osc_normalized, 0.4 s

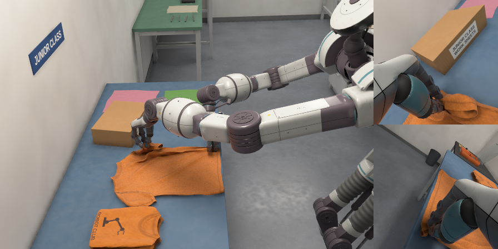R 630 -160 826, 0 7 -100, 4 100 7, 0, tips 20 46 153, 32 59 154, 6 60 154. L 941 -127 886, 0 0 -100, -82 58 0, 0, tips 20 -45 154, 30 -64 155, 6 -63 154. Base. Camera 687 1425 1892, 3 -86 -51, -100 -2 -4

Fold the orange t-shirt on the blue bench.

[0.000, 0.000, 0.000, 0.000, 0.000, 0.000, 1.00, 0.000, 0.000, 0.000, 0.000, 0.000, 0.000, 0.000, 0.000, 0.000, 0.053, -0.022, -0.005, 0.000, 0.000, 0.000, 1.00, 0.000, 0.000, 0.000, 0.000, 0.000, 0.000, 0.000, 0.000, 0.000, 0.000, 0.000, 0.000]
